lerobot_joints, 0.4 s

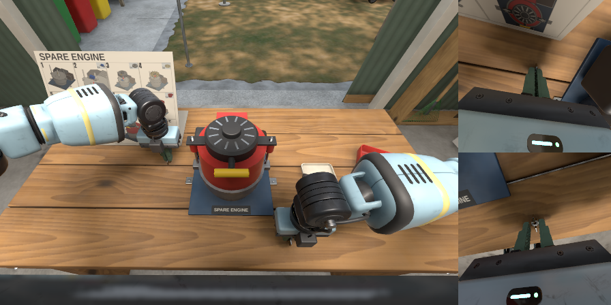R joints 99 43 -103 133 -115 82 -86, 321 -154 31, 0 -1 -100, -1 -100 1, 18. L joints 106 32 -101 78 85 -73 47, 570 203 23, 0 0 -100, -2 -100 0, 3. Torso joints 424. Base. Head 0 52. Camera 180 0 545, 62 0 -79, 0 -100 0
{"right_j1.pos": 98.8, "right_j2.pos": 42.5, "right_j3.pos": -102.5, "right_j4.pos": 132.6, "right_j5.pos": -114.6, "right_j6.pos": 81.7, "right_j7.pos": -86.3, "right_grip.pos": 17, "left_j1.pos": 105.5, "left_j2.pos": 31.7, "left_j3.pos": -100.8, "left_j4.pos": 78.3, "left_j5.pos": 85.4, "left_j6.pos": -72.9, "left_j7.pos": 47.0, "left_grip.pos": 3, "t1.pos": 423.8, "forward.pos": 0.0, "left.pos": 0.0, "turn_left.pos": 0.0, "pan.pos": 0.1, "tilt.pos": 51.9}

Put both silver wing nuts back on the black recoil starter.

{"right_j1.pos": 98.0, "right_j2.pos": 42.4, "right_j3.pos": -102.9, "right_j4.pos": 132.0, "right_j5.pos": -115.6, "right_j6.pos": 81.3, "right_j7.pos": -86.0, "right_grip.pos": 0, "left_j1.pos": 105.5, "left_j2.pos": 31.7, "left_j3.pos": -100.8, "left_j4.pos": 78.3, "left_j5.pos": 85.4, "left_j6.pos": -72.9, "left_j7.pos": 47.0, "left_grip.pos": 0, "t1.pos": 423.8, "forward.pos": 0.0, "left.pos": 0.0, "turn_left.pos": 0.0, "pan.pos": 0.2, "tilt.pos": 51.9}
